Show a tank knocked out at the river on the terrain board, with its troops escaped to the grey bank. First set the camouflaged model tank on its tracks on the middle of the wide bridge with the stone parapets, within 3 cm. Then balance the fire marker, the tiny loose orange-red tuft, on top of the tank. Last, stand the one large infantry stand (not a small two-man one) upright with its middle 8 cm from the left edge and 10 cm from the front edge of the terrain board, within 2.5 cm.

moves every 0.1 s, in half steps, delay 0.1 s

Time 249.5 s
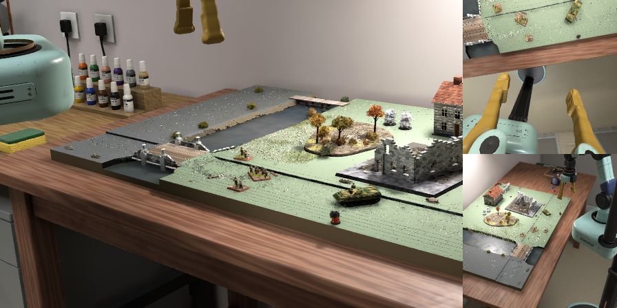C518 R487539522500600500539500408100e442460510

hold
R500504500
R500518500e500518500
R500534500e500536500
R500546500e500546500
R500554500e504546501
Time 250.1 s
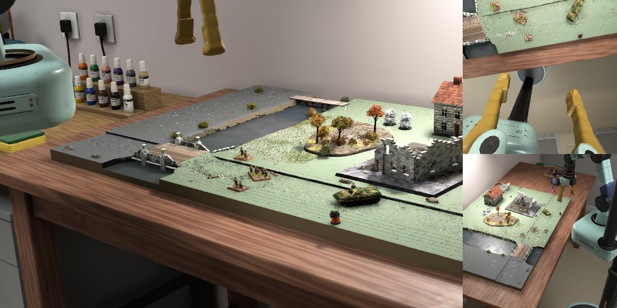C518 R487545522500600500539500408100e442466510

R500554500e504544501
R500544500e500542500
R500540500e498542500
R500540500e498542499
R500538500e498542499
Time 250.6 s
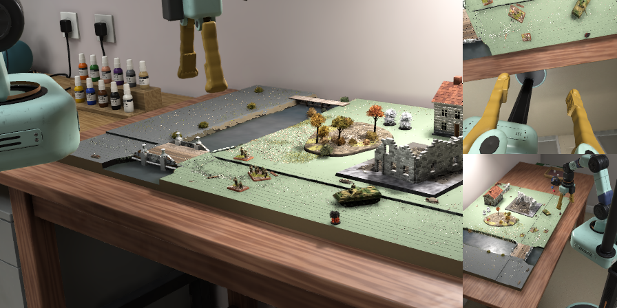C518 R487558522500600500539500408100e443477510

R500528500e496540499
R500514500e496526499
hold
hold
hold
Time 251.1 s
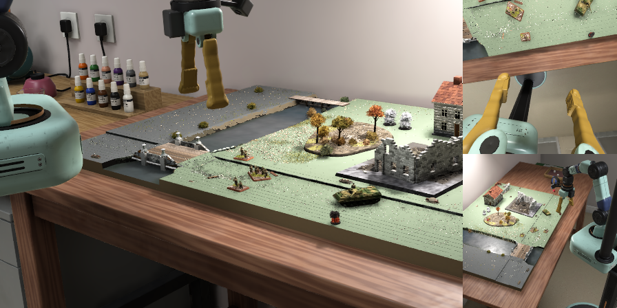C518 R487561522500600500539500408100e442483509

hold
R506504499500500500460
R512508499501502498460
R533518500502504493460
R554530503501506487500
R579546503502508483500
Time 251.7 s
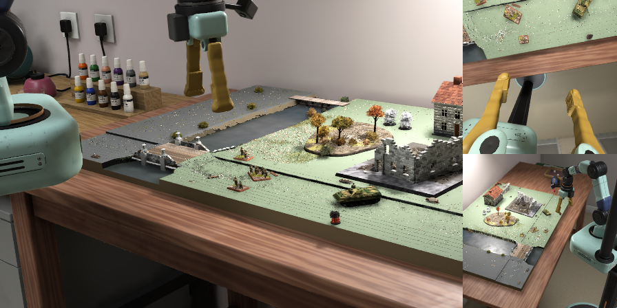C518 R490563522502600501538500407100e444484510

R598556504505510478464
R608560504506512476500
R613560505506512474500
R614562504508512473500
R613562505508512473500
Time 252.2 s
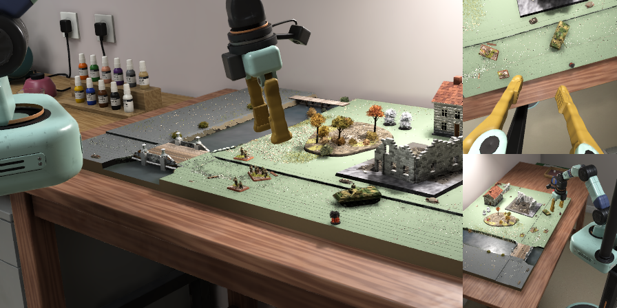C518 R515577523519598503529498404060e460495512

R608558504508512475500
R598552504507510478500
R577540503506508482500
R552526501505506486500
R529512501
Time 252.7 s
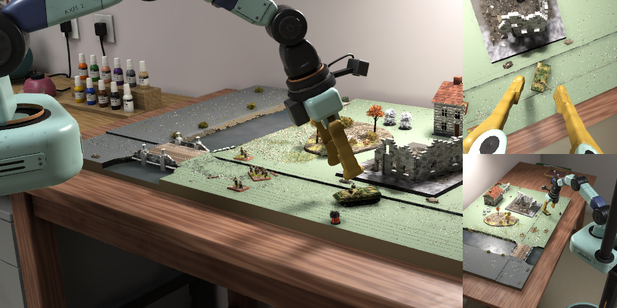C518 R541593524537593507519500402054e474519512

R513504501
R504502501499500496500
hold
hold
hold
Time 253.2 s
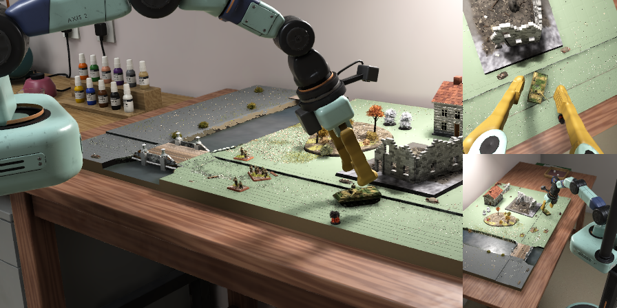C518 R544594524540591507518500402054e474520513

hold
R500504498
R500512498
R502522500
R504528501
R504532501
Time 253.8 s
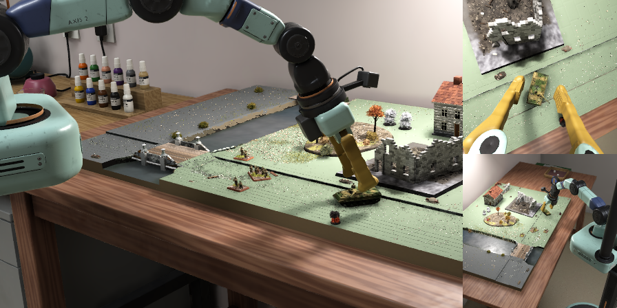C518 R544597524540591507518500402054e474522512

R504532499
R502526500500500500471
R502516500
hold
hold
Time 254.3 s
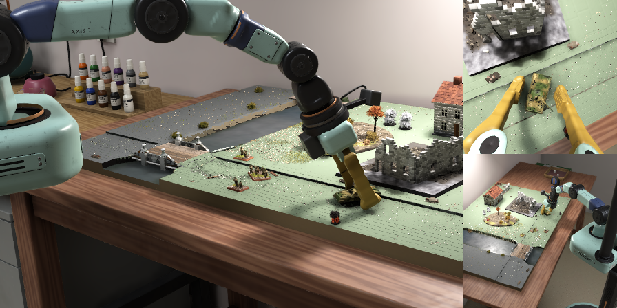C518 R545603524540591507518500402050e475529513

R500500500
hold
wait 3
R500492500
R500484500
R500466500
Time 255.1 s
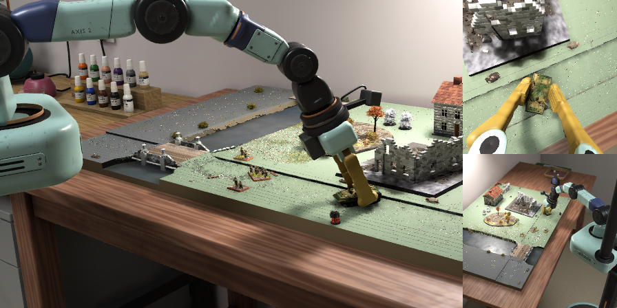C518 R545603524540591507518500402030e475528513

R497452503500498500500
R486448512500490502500
R475456525500480502500
R455472544500464500500
R435488563500448500500
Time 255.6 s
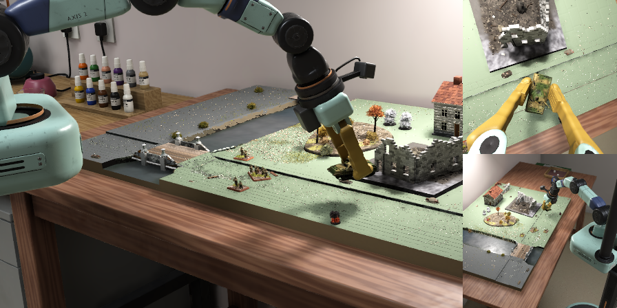C518 R542592527539591510525500403030e473518513

R418496578500438500500
R412498584500430502500
R408498587500426502500
R406500587502426501500
R404502588502426501500
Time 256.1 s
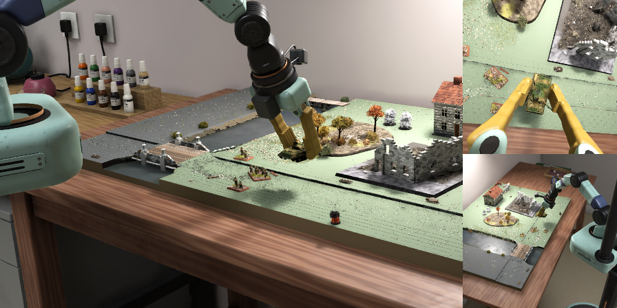C518 R520590548527591530577499436030e465504519

R404502588501426504500
R407504589500424502500
R407504589502424501500
R404506588502426501500
R404506586502426501500
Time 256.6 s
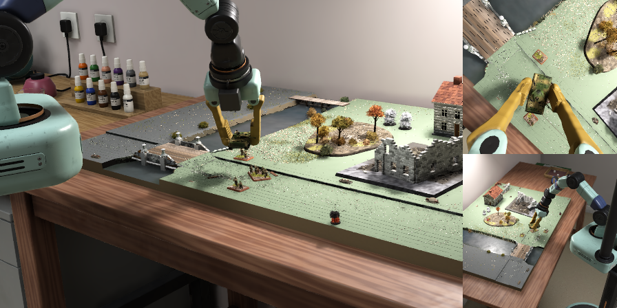C518 R497591569505592540599499490030e461503526

R405508583500426502500
R407508583500426502500
R411510580502430501500
R419510572503438503500
R437508555501452504500
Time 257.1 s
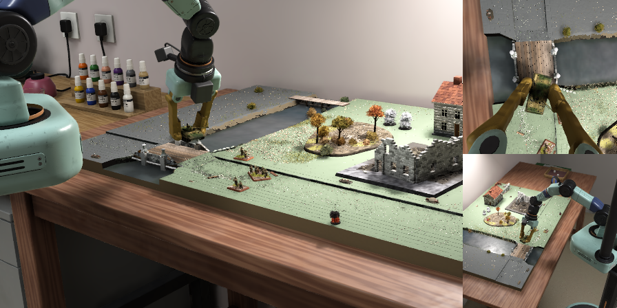C518 R471593592478592533582500557030e455512542

R458504537500466502500
R478502520502482500500
R492502508502492500500
hold
R500500500
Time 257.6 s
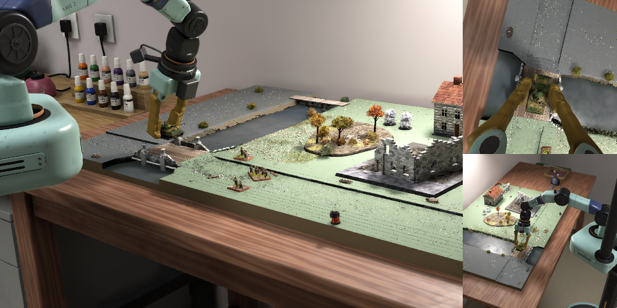C518 R463594599471592528568500573030e453517546

hold
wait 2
R500502500
R500510500
R500518500
R502524500
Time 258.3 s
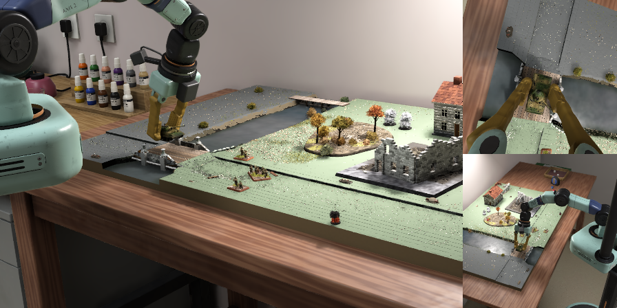C518 R463596599470591528568500573030e453519546

R502524500
R500524498
R500520498500500500510
R500512500500500500507
hold
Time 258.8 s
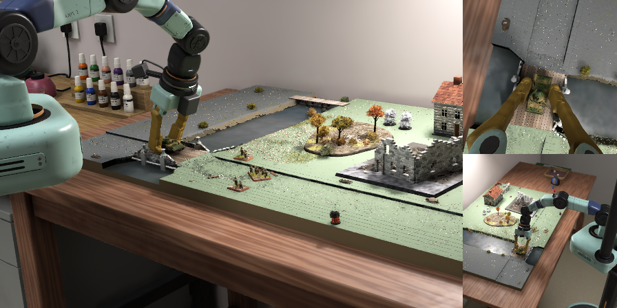C518 R463601599470591528568500573030e454523547

hold
hold
hold
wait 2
R501494498
R501486498
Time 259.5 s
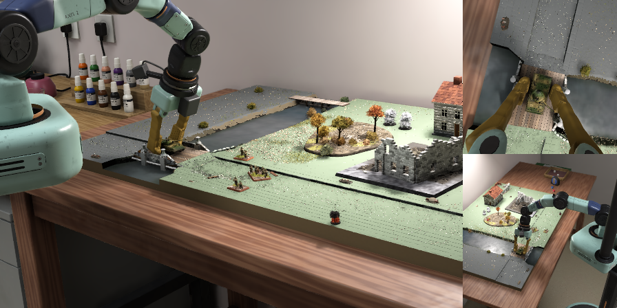C518 R463601599470591528568500573037e454522547

R503470497
R507456494
R509460487498504500500
R515472478498508500500
R527486460496516499500
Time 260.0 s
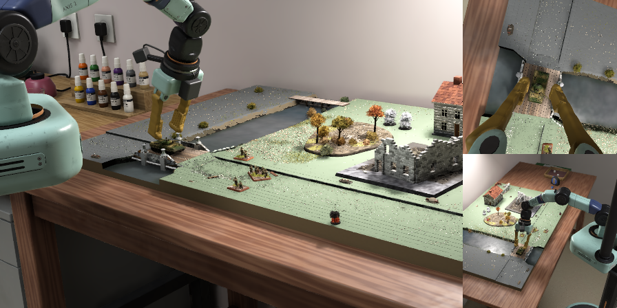C518 R465592596471592528570500571037e454515544

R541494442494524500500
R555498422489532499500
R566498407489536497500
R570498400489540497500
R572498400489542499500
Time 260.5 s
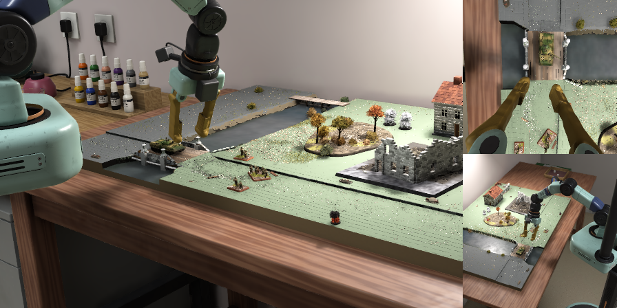C518 R478591579479594528585503552037e458508536

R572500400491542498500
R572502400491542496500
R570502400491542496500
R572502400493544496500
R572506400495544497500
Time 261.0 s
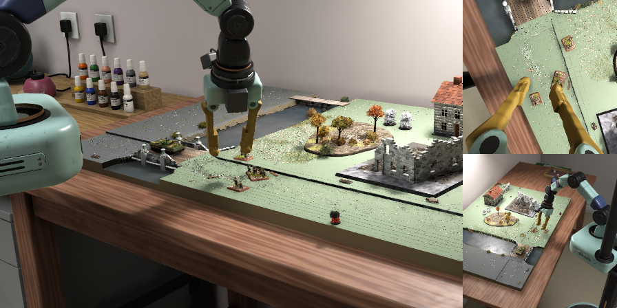C518 R497591553492596528599504516037e464504523

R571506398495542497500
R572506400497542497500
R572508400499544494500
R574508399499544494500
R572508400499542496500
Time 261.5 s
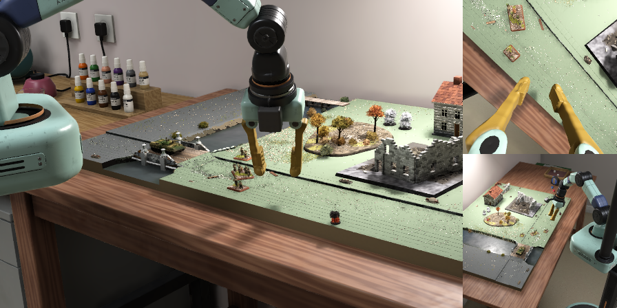C518 R517593524506596528596501473037e470509506

R567510405501540498500
R561510415501538496500
R548506435501528496500
R533504457501520498500
R519502477
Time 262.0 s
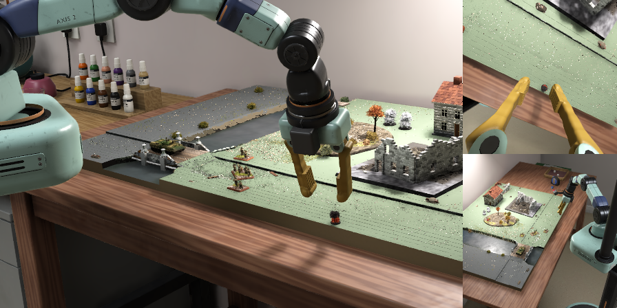C518 R530594506515595527586501449037e474519497

R510502489498504499500
hold
hold
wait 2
R500502502
R502510501
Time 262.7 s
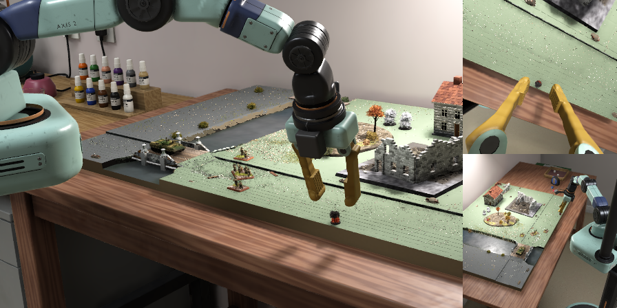C518 R532595504517595526584500446037e474522496

R502518501
R503526503
R503528503
R500528502
R500522502
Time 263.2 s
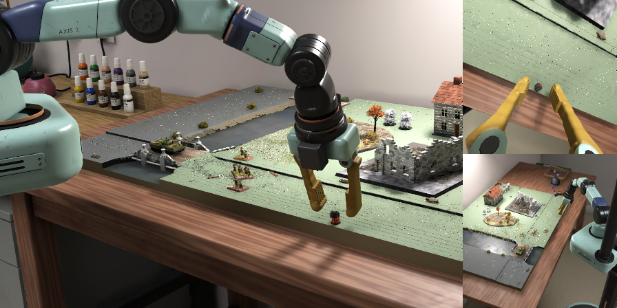C518 R532600505516595526584500446037e475526496

hold
hold
R500500500
R500502500500500500471
hold
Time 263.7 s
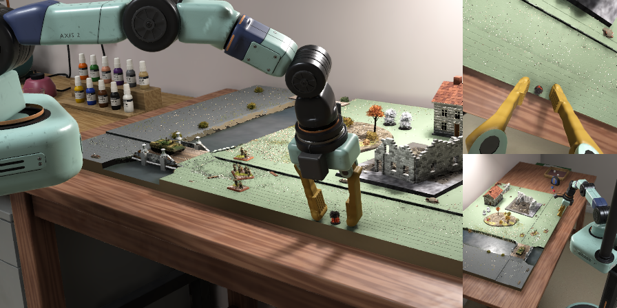C518 R532603505517595526584500446037e475528496

hold
hold
hold
hold
hold
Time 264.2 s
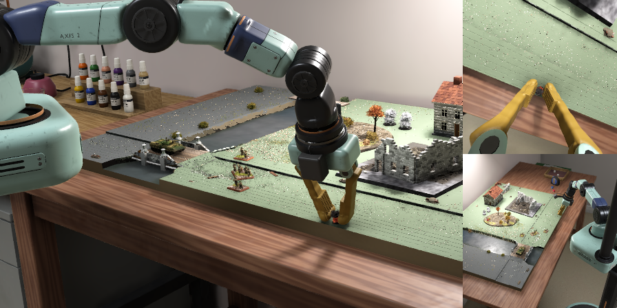C518 R532603505516595526584500446012e475529496

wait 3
R500494500
R500484500
R500468502
R497458505
R486462518500494500500
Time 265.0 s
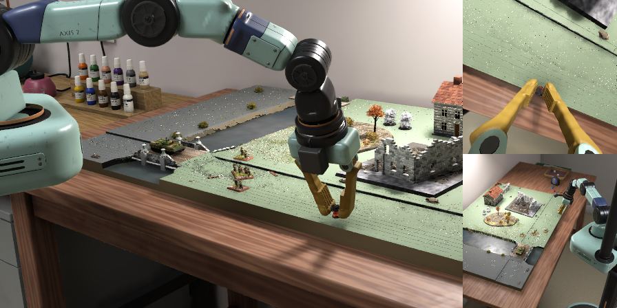C518 R533599505517595526584500446012e475526496

R473474533502486500500
R459484558502478500500
R445490576500472502500
R434492591500468502500
R429494596500466502500
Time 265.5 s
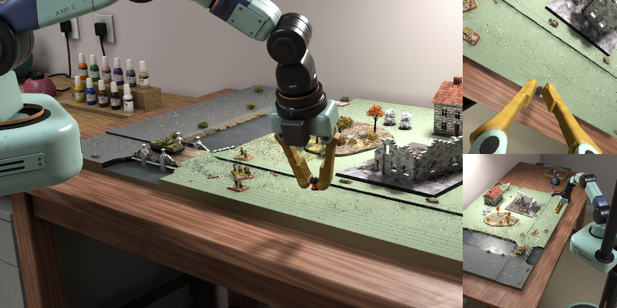C518 R523593518512595528592499461012e471509504

R428494598500464502500
R426494599502464501500
R426494599502464501500
R428496598502464501500
R428498600502464501500
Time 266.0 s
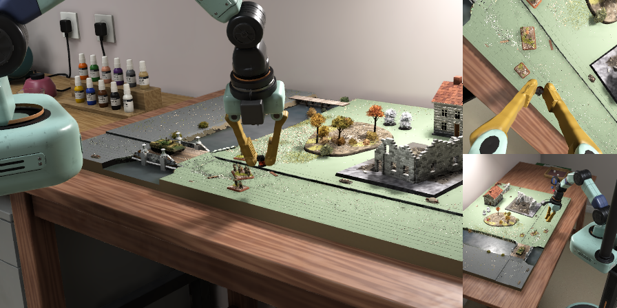C518 R504591544503595530600499491012e464501517

R428498600502464501500
R428498598502464501500
R428500598502464501500
R428502600502464501500
R428502600502464501500
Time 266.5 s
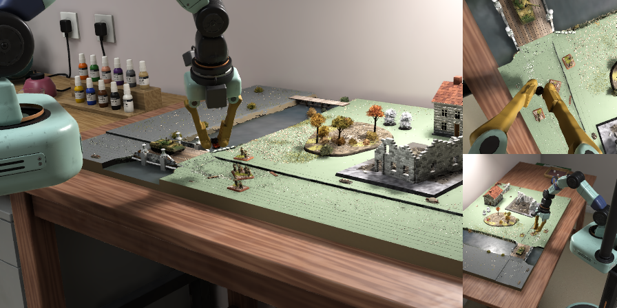C518 R486591567495595529598499520012e458501528

R430502600502464501500
R430502598502464501500
R433504593502466501500
R438504583502470501500
R454502565502478501500
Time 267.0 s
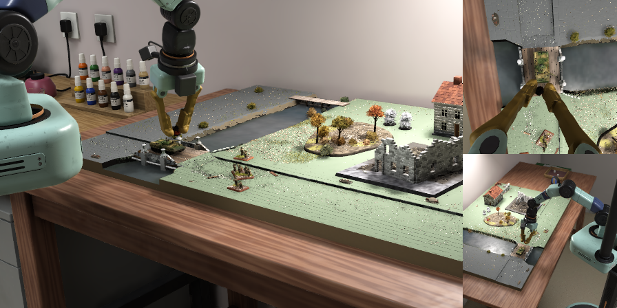C518 R468592592485595526587500550012e451507543

R470502545502484501500
R483502525
R494500510
hold
hold
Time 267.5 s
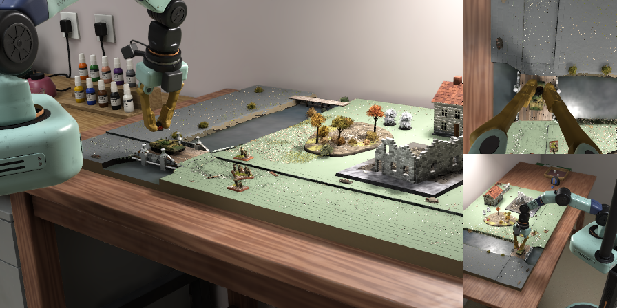C518 R460592602482595525580500560012e448514548

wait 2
R498502499
R498508499
R498512499
R498518499
R498522499
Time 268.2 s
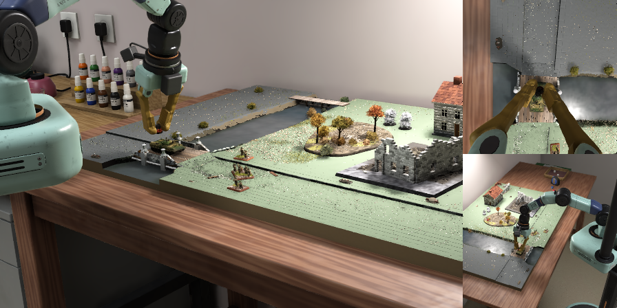C518 R460595602481595525580500560012e448515548

R500520498
R502516500500498500514
R502510500
R500504500500500500500
hold
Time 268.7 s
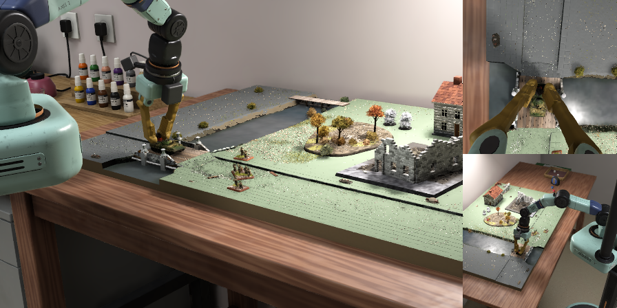C518 R460598602481595525579500561012e448517549

hold
hold
hold
hold
hold
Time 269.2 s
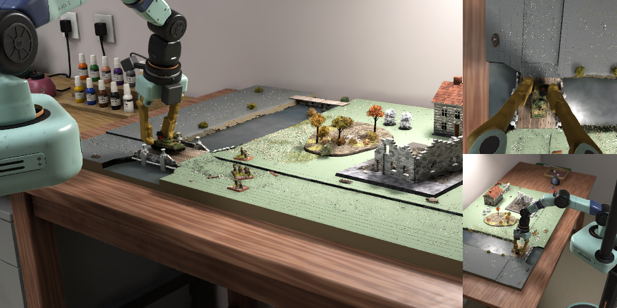C518 R460598602481595525580500560026e448517549

R502494500
R501484498
R503466497
R504454493500500500503
R511460487500498500500
